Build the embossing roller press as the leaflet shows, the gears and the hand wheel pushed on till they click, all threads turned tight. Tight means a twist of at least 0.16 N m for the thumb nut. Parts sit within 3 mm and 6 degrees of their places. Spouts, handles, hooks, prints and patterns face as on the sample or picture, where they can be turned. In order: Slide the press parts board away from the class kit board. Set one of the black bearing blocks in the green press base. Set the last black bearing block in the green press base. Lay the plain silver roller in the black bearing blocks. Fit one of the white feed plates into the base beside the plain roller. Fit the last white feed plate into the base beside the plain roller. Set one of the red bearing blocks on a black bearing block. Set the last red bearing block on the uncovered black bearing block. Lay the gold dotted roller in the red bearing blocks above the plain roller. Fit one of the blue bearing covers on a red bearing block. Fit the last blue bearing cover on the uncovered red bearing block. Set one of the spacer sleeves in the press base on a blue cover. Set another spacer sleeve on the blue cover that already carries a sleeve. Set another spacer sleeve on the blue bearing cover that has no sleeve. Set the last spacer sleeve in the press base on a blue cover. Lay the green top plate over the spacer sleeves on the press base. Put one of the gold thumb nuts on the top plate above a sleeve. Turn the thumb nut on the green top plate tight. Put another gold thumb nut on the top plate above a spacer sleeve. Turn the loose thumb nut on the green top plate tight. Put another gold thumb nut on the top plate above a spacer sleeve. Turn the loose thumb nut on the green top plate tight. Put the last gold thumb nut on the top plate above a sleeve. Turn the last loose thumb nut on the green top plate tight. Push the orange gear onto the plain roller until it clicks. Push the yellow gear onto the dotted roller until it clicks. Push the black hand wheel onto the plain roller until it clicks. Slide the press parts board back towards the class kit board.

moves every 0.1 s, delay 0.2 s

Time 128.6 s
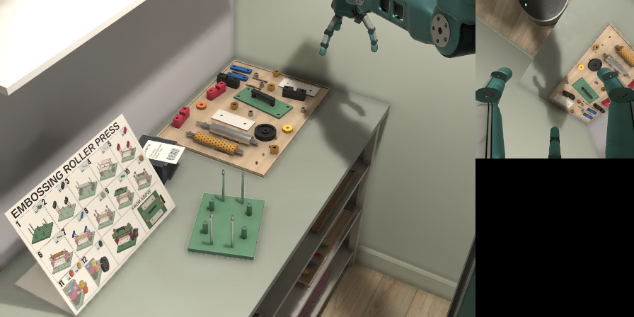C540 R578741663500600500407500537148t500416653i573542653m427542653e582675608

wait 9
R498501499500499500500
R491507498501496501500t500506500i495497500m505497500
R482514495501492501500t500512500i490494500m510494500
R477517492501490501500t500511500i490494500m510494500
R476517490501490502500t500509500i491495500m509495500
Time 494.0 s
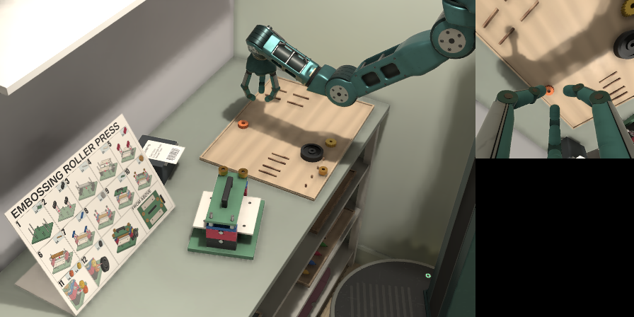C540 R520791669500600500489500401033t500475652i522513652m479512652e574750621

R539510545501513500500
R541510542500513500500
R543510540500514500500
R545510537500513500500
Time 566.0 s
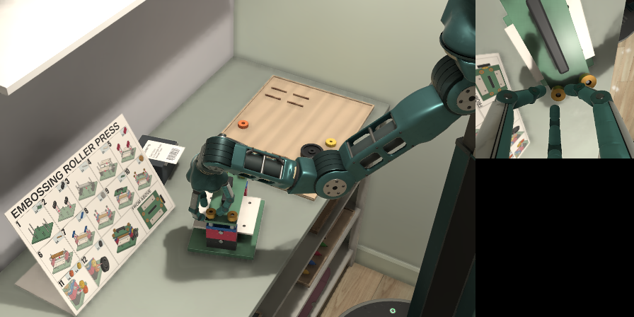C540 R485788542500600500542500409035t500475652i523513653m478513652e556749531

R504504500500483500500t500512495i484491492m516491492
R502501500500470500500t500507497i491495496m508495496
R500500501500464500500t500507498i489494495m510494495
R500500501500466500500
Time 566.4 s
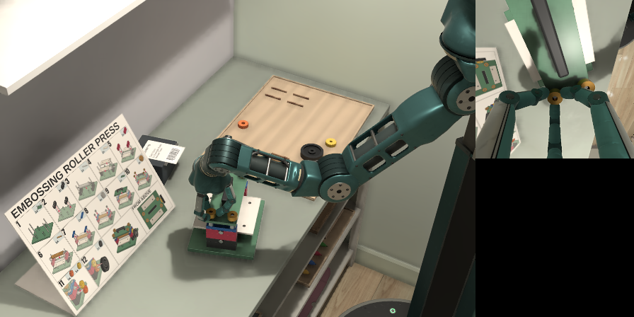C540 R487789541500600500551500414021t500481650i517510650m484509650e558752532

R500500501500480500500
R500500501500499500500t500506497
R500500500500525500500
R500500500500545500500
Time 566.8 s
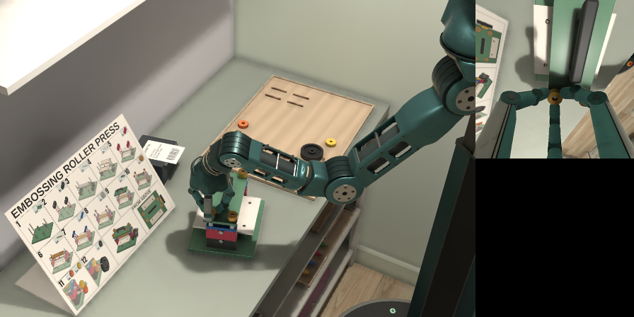C540 R487789541500600500583500444020t500481650i516509650m484509650e563756534

R500500500500554500500
R500500500500556500500
R500500500500556500500
R500500501501551500500t500505498i493496496m507496496
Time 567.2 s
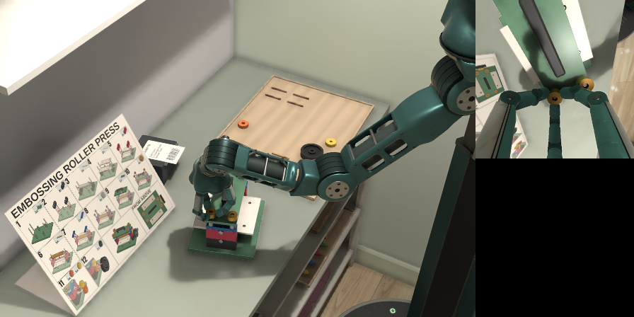C540 R487789541500600500534500406020t500481650i516509650m484509650e557751532

R500500501501533500500t500501499i498499499m502499499
R500500500500509500500t500499500i499500500m501500500
R500500500499478500500t500501500i499500500
R500500500499454500500t500501500m501500500
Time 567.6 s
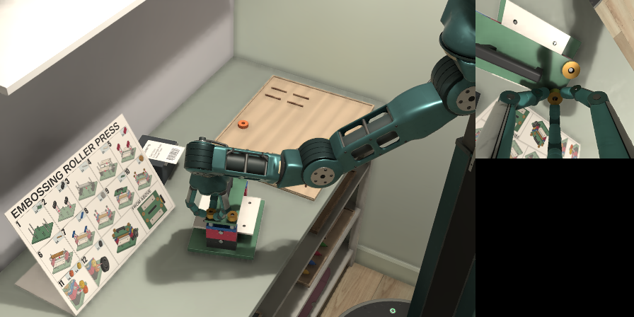C540 R487789542500600501475501403022t500481650i517510650m484509650e548740530

R500500500500443500500
R500500500501441500500t500498501i500500501m499500501
R500501500500442501500t500503499i494497498m506497498
R500501501500448501500t500508497i488493495m512493495
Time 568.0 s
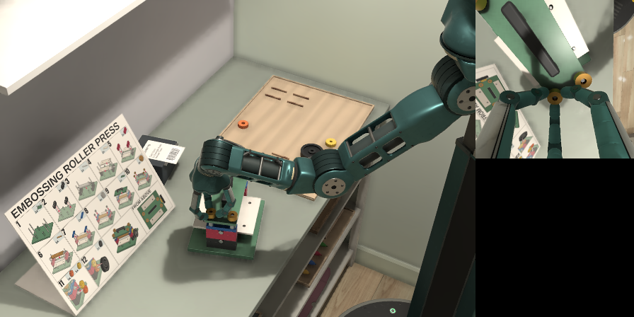C540 R487789541501600499527499404023t500480651i517510651m483510650e555748531

R500500501500469501500t500510496i487492493m513493493
R500500501500495500500
R500500501500524500500
R500500501500545500500
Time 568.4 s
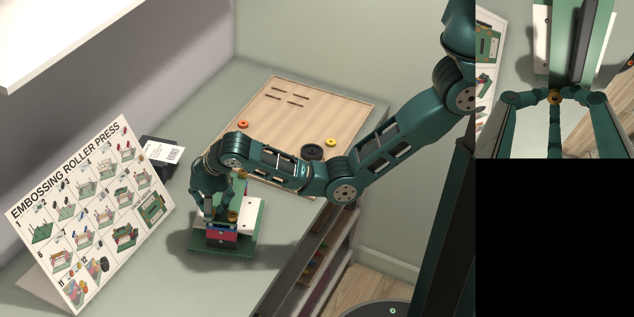C540 R487789541500600500582500443021t500481651i516510651m484509651e563756534

R500500501500555500500
R500500501500556500500
R500500500501556499500
R500499500501551499500t500506497i492495496m508495496
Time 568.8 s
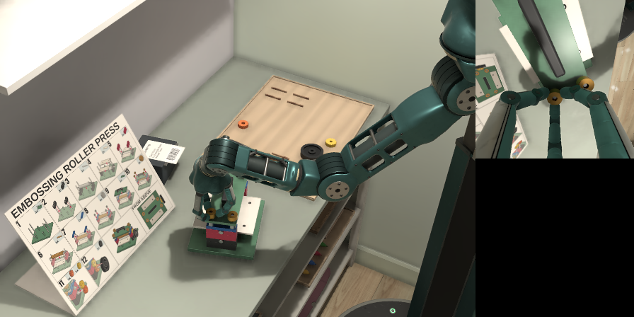C540 R487789541500600499533499406020t500481651i516509651m485509650e557751532

R500499501501532500500t500502499i498499499m502499499
R500499501500508500500t500499500i501500500m499500500
R500499500499478500500
R500500500499455500500
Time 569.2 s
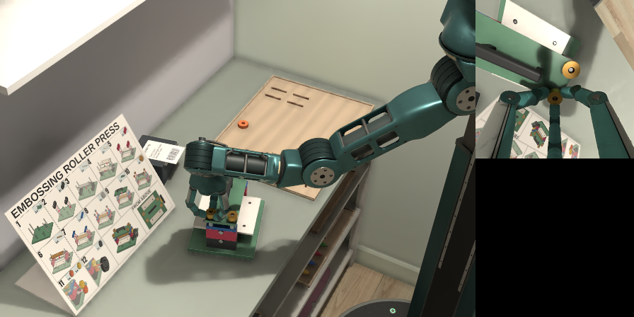C540 R487789542500600501476501403022t500481651i517510651m484509651e548740530

R501500500500444500500
R501500500500442501500t500500502i503502502m497502502
R501500500500442501500t500497501i502501501m498501501
R500500501500448501500t500503499i495497498m505497498
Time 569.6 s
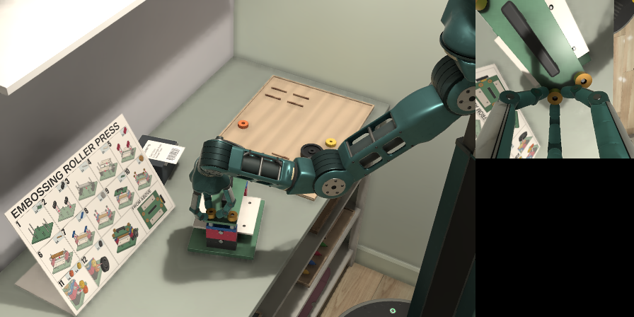C540 R487789541501600500528499404024t500480651i518510651m483510651e555748531

R500500501501469500500t500509496i486492494m513492494
R500500501500495500500t500512495i484491492m516491492
R500500500500524500500
R500500500500545500500t500505498i492495496m509495496
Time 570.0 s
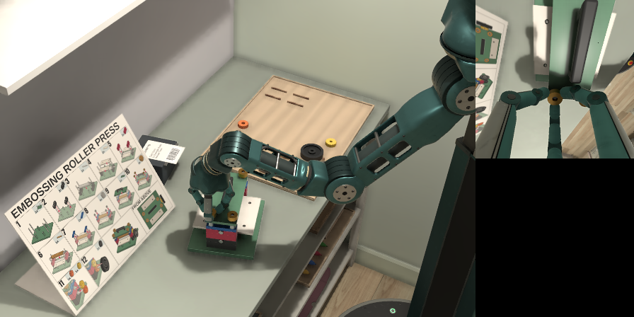C540 R487789542500600500582500443022t500481651i517510651m483510651e563756534

R500500500500554500500t500506498i491495496m510494496
R500500500500556500500t500507497i489494495m511493495
R500500500500556500500t500509496i488493494m513492493
R500500500501551499500t500507497i491495495m510494495
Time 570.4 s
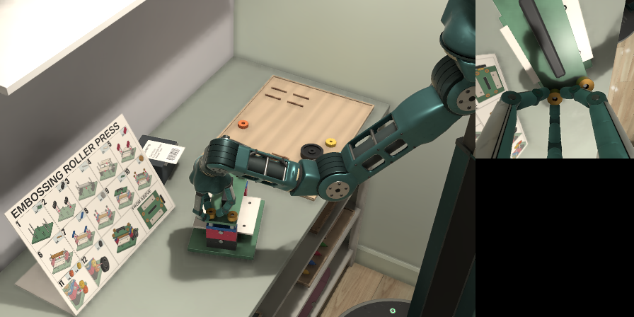C540 R487789542500600499533499406020t500482651i516509651m484509651e557751532

R500500500501533499500t500502499i497499499m503498499
R500500500500514500500t500499500i501500500m499500500
Rt500498500i501501500m499501500
R500500500m499501500
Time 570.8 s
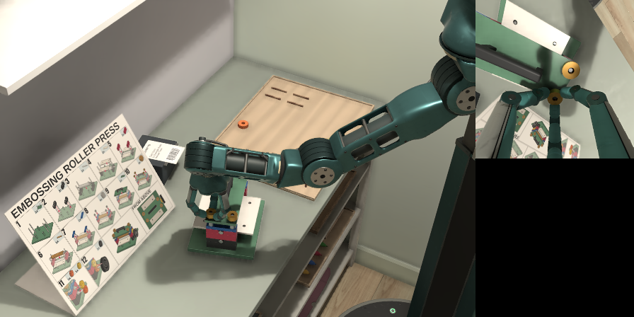C540 R487789542500600500475501403021t500481651i517510651m484509651e548740530

hold
hold
R499500500500477500500
R500500500500454500500
R501500500500443500500
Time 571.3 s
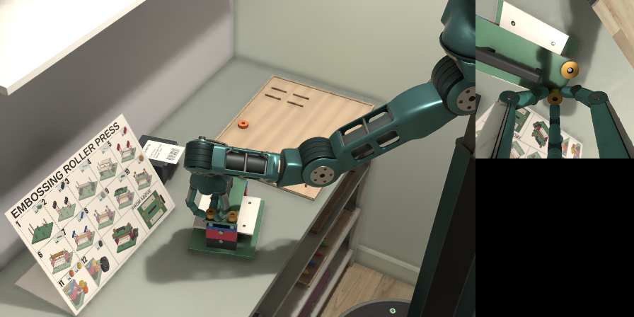C540 R487789542500600500474500403025t500480651i518510651m482510652e548739531

R501499500500442500500t500500501i502501501m501500501
R500500501500442500500t500497501m499500500
R500500501500447501500t500503499i495497498m506497497
R500500501501467501500t500509497i488493495m512493494
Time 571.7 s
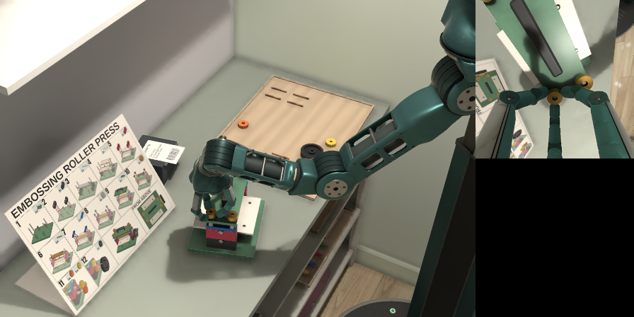C540 R487789541500600499536499407025t500479651i518511651m482510652e557751532

R501500500501492501500t500500501i500500501m498501501
R500500500500522500500t500498501i500500501m500500501
R500500500499544499500t500502498i494497497m506497497
R500500500500554500500t500508496i489494494m511494494
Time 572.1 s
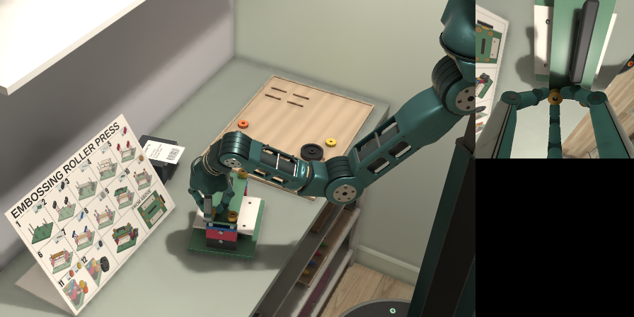C540 R487789542500600501582500443021t500482651i517510651m484509651e563756534

R500500500501556500500t500509496i488493493m512493493
R499499500500556500500t500509497i488493494m513493494
R500499501500552500500t500507497i490494495m510494495
R500499501501534500500t500502499i497498499m503498499
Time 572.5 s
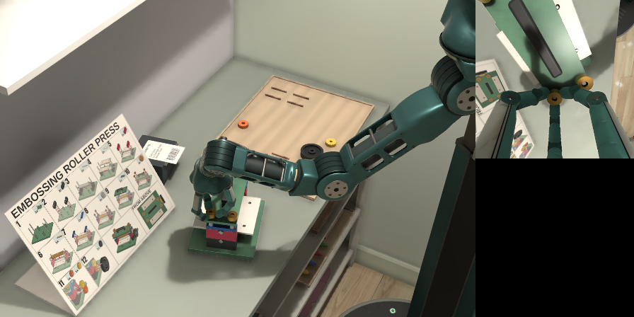C540 R487790541500600500525500403020t500481651i516509651m484509651e555749531

R500499500501512500500t500499500i501500500m499500500
R500499500499481500500t500498500
R500500500499456500500
R500500500500444500500
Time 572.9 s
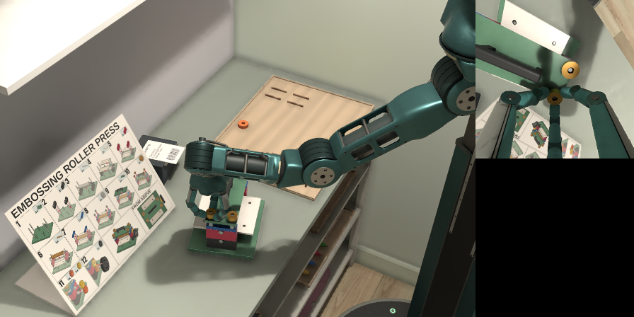C540 R487789541500600501476501403022t500480651i517510651m484509651e548740530

R501500500500442500500t500500501i502501501m498501501
R501500501500442500500t500499500i500500501m500500501
R500500501500446501500t500504498i493496497m507496497
R500500501501467501500t500510496i486492493m514492493
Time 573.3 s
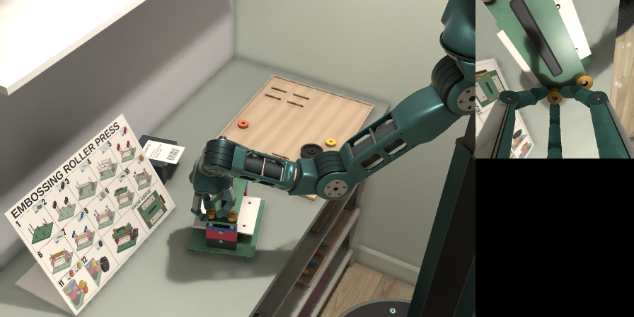C540 R487789541500600500536500407024t500479651i518510651m483510651e557751532

R500500501501492500500t500511496i485491492m515491492
R500500500500522500500
R500500500499544500500
R500500500500554500500
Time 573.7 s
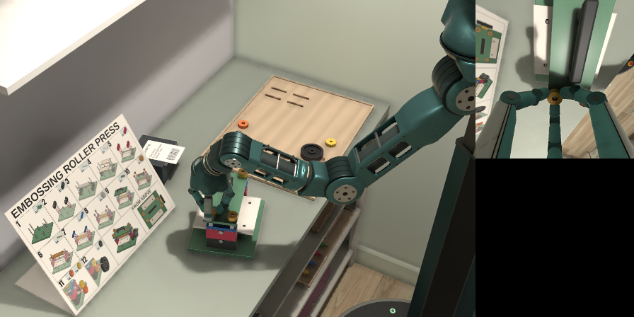C540 R487789541500600501582500442020t500482650i516509651m484509651e563756534

R500500500500556499500
R500499500500556499500
R500499500501552500500t500506497i490494495m510494495
R500499501501535500500t500502499i497498498m504498498
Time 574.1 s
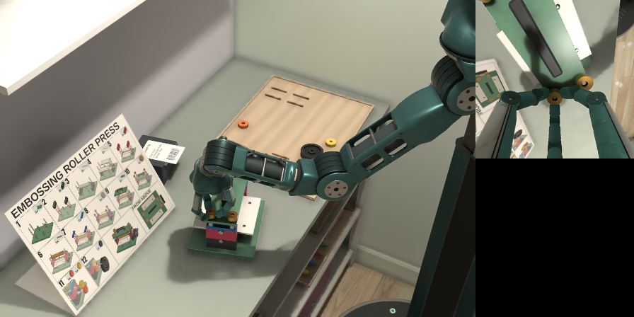C540 R487789541500600499525499403020t500481651i516509651m485509651e555748531

R500499501500512500500t500499500i501500500m499500500
R500500500500481500500t500499500
R500500500500456500500t500499500i501500500m499500500
R501500500500444500500
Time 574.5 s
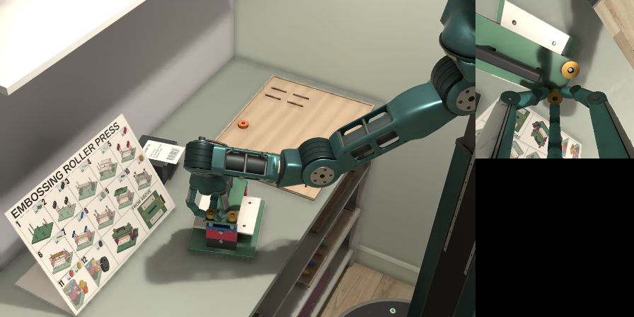C540 R487789542500600500476500403022t500481651i517510651m484509651e548740531

R500500500500442500500t500499501i499500500m501499500
R500500500500442500500t500504499i493496497m507496497
R500500501500446501500t500509497i487492494m513492494
R500500501500466501500t500510495i485491492m514492492
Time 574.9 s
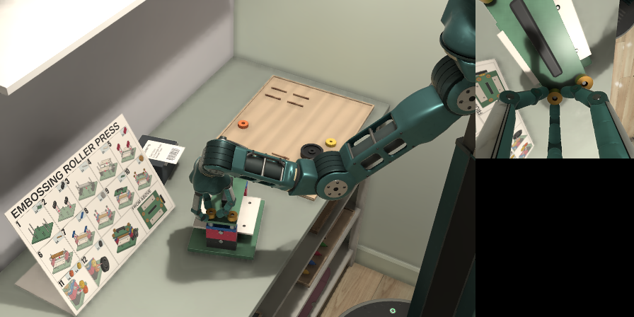C540 R487789541500600500535500406024t500479651i518510651m483510652e557751532

R500500501500492500500t500509496
R500500501500522500500
R500499501500544500500
R500499501500554500500
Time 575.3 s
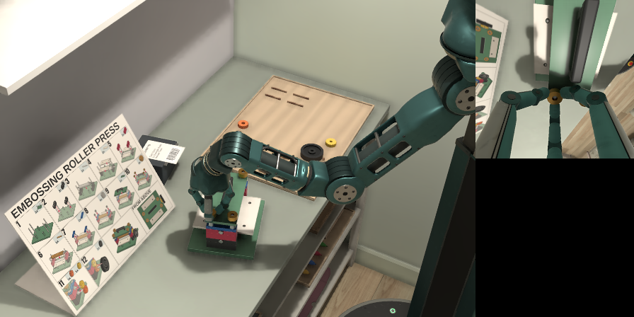C540 R487789541500600500582500442020t500481651i516509651m485509651e563756534

R500499501500556500500
R500499500500556500500
R500499501501553499500t500506497i490494495m510494495
R500499501501535499500t500502499i496498498m503498498
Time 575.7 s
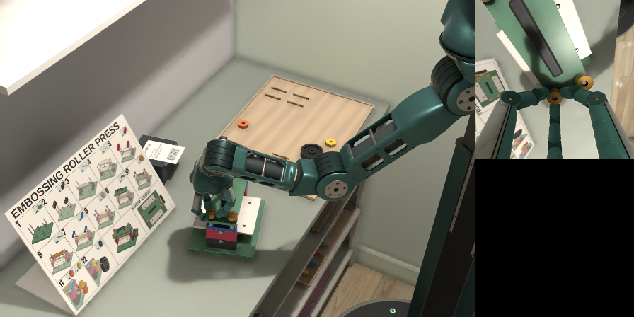C540 R487789541500600499526500403020t500481651i516509651m485509651e555749531

R500499501500515500500t500499500i501500500m499500500
Rt500499500
Rt500499500
R500500500500500500500
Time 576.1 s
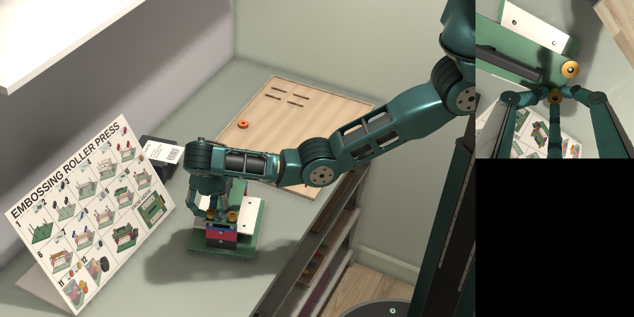C540 R487789541500600501475501403022t500481651i517510651m484509651e548739531

hold
R500500499500496500500t500501500
R500501500500477500500
R500501500500456500500
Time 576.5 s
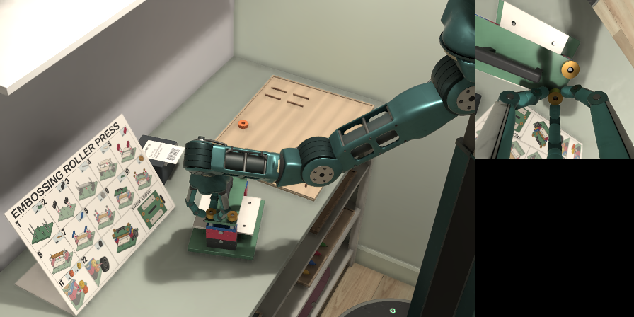C540 R487789542500600500474500404024t500479651i518511652m483510651e548739531

R501501500500444500500
R501500500500442500500i499499499
R501500501500442500500
R500500501500446501500i498499499m502499499
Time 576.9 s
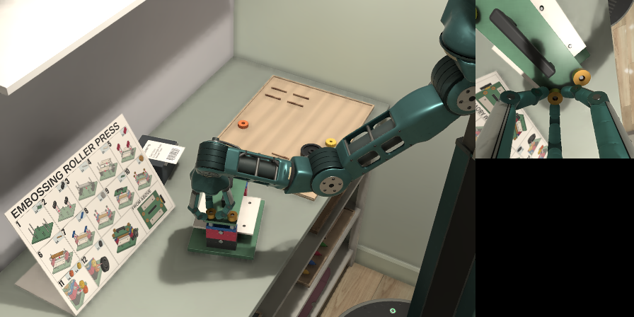C540 R487790541500600500515500401024t500480651i518511651m483510651e555748531

R500500501500466501500t500509496i488493494m512493494
R500500501500487500500t500516492i479488488m521488487
R500500500500498500500t500517491i476486485m524486484
Rt500516492i477487486m523487485
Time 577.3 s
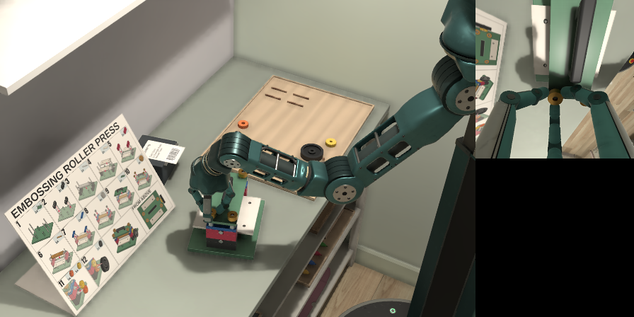C540 R487789541500600500582500443022t500481651i517510651m484509651e563756535

hold
Rm522487486
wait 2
R500500501500509500500
R500500501500517500500
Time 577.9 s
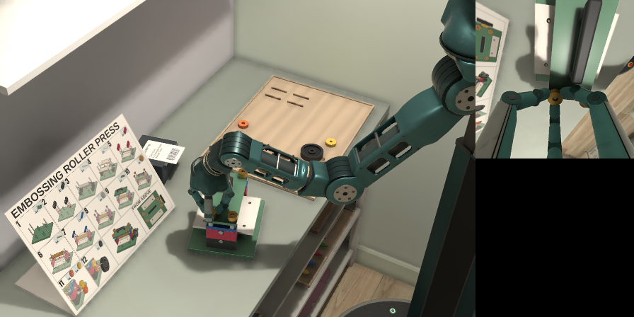C540 R487790541500600500583500445019t500483650i516509650m485509650e563756535

R500500500500521500500
R500500500500522500500
R500500500500522500500
R500500500500521499500
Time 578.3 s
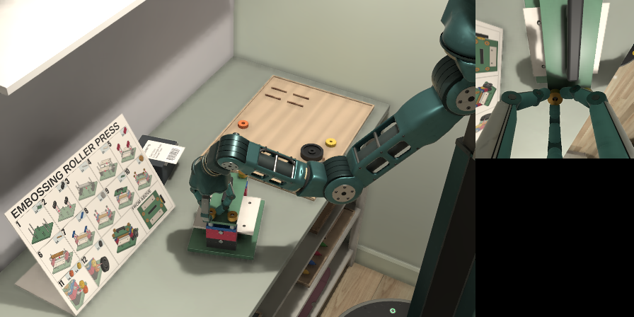C540 R487790541500600500571500430019t500483650i516509650m485509651e561755533

R501500500500517499500
R501500500500511500500
R501500500500508500500
R501500500500508500500
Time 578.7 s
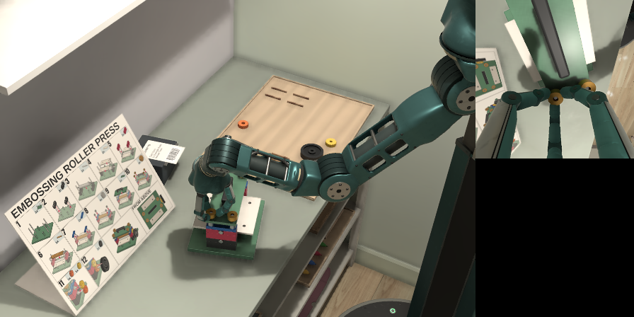C540 R487790542500600500549500413019t500483650i517510651m485509651e558752532

R500500500501508500500
R500500500500508500500
R500500500500513500500
R500500500500519500500
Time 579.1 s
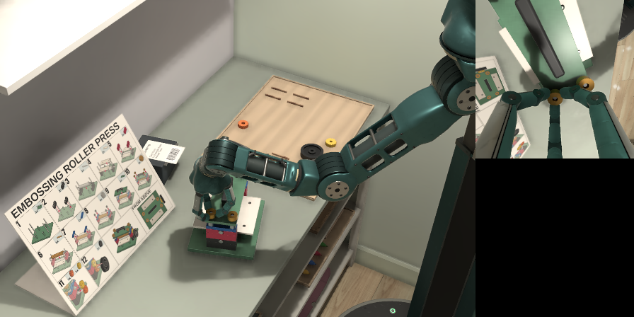C540 R487790542500600500539500408019t500483650i516509651m485509651e557751531

R500500500500521500500
R500500500500522500500
R500500500500522500500
R500500500500521500500
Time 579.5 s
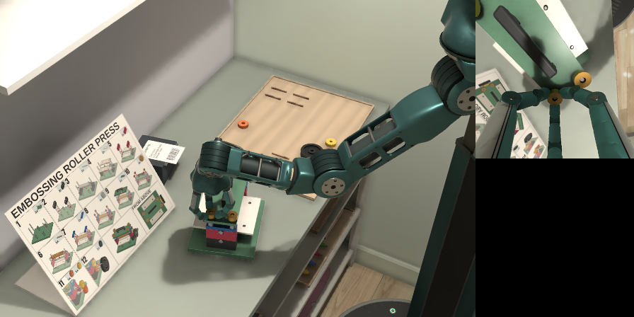C540 R487790542500600500517500401019t500482650i516509651m485509651e554747531

R500500500500517499500
R500500500500512499500
R500500501500509500500
R501500501500508500500
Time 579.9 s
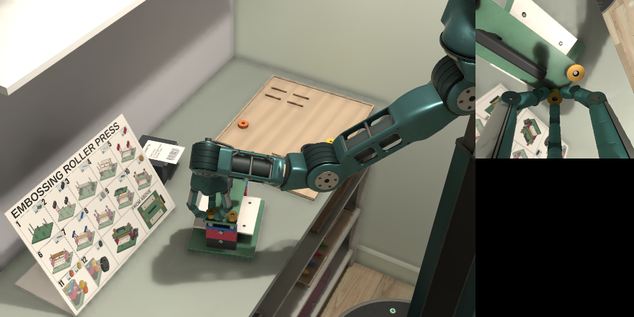C540 R487790541500600500489500401019t500482651i516509651m485509651e550742530

R501500501500508500500
R502500500500507500500i476487484m520489487
R502500500500505500500
hold
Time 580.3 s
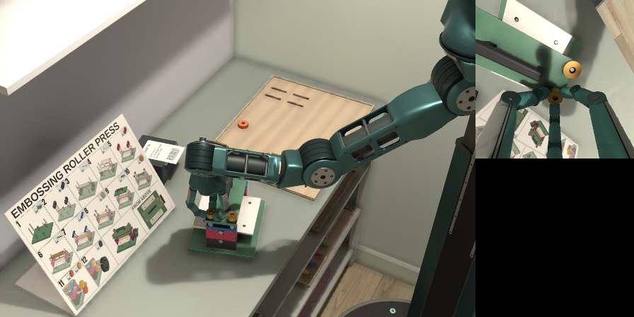C540 R487790542500600500478500402019t500482651i516510651m486508650e548740530

hold
Rt500513494i483490490m516491491
Rt500504498i494496497m506497497
Rt500499500i501500500m499500500
Rt500499500
Rt500499500i501500500
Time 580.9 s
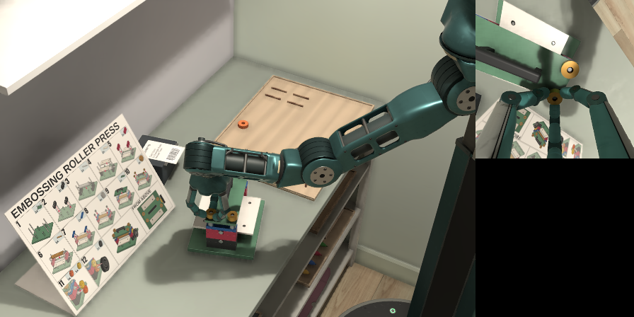C540 R487790541500600501474501404020t500481651i516509651m484509651e548739530

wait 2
R500498500t500497500i503502500m498501500
R500496500m498501499
Rm498501499
Rt500498500m497502500
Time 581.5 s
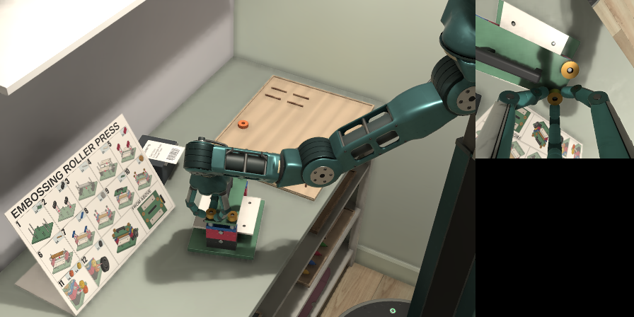C540 R487789542500600500474500404026t500478651i519511651m482510651e548739531

Rt500497501i502501501m496502502
Rt500497501i502501501
R500500500500497500500t500497501i502501501m497502501
R500502500499483500500i502501501
R500503500499467500500
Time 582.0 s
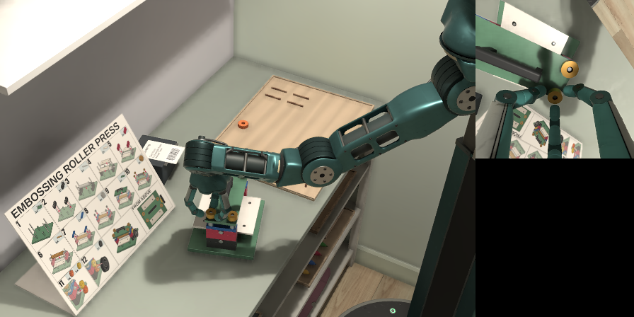C540 R487789542500600500474500404033t500475652i522512652m478512652e548739531

R501503500500458500500
R500501500501457500500
R500500500500457500500
R501501501500457500500
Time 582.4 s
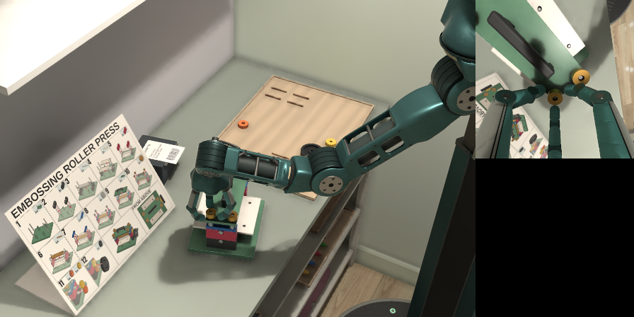C540 R487790541500600500521500402037t500473652i523513652m477514652e553746531

R501501501500457501500
R500500500500459501500t500502500i498499500m501499500
R500499500500474500500t500507501i493496500m506496501
R500500500500490500500t500511501i491495500m509495501
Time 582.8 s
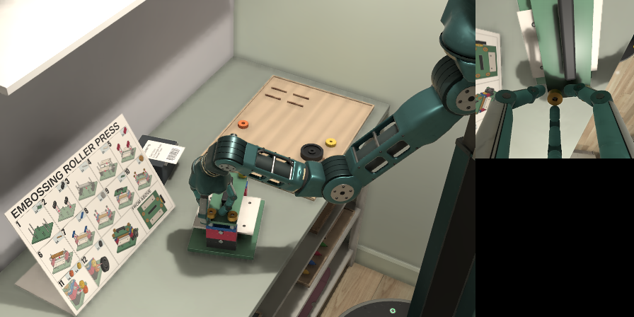C540 R487790541500600500574500432037t500473652i523513653m476514652e561754533

Rt500505500i495497500m508495500
Rt500505500i499500500
Rt500506497i491495496m507496496
Rt500512494i484491491m513492492
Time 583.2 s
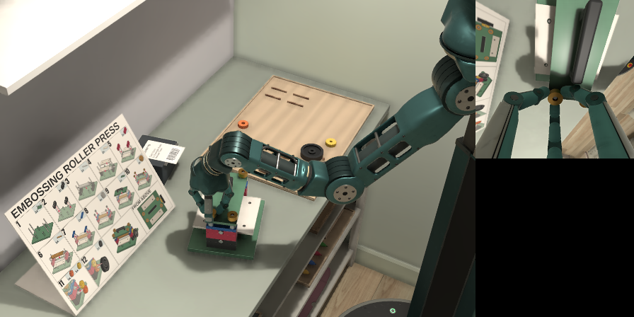C540 R487789541500600500584500445023t500481653i518510653m483510653e563756535

Rt500515492i480488488m518490489
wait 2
R501499500500509500500m518490490
R501499500500518500500
R501499500500522500500
